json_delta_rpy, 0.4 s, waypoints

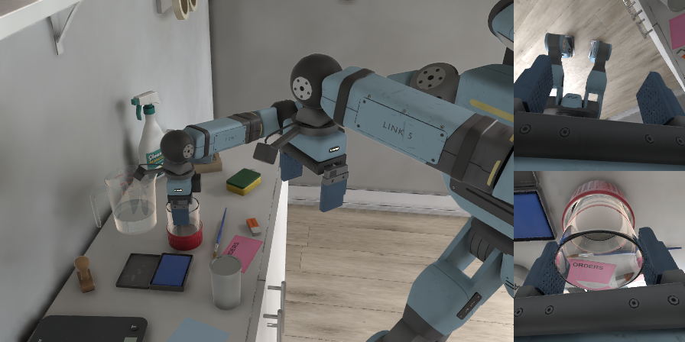R 634 -504 945, 0 0 -100, -50 -87 0, 78. L 585 -75 1226, 0 0 -100, 0 -100 0, 94. Camera 1015 463 1650, -45 -74 -50, -85 52 0

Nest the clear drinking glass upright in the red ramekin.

{"right": {"position": {"x": -0.5, "y": 0.3, "z": -10.0}, "grip": 0.81}, "left": {"position": {"x": -0.3, "y": 0.2, "z": 0.2}}}
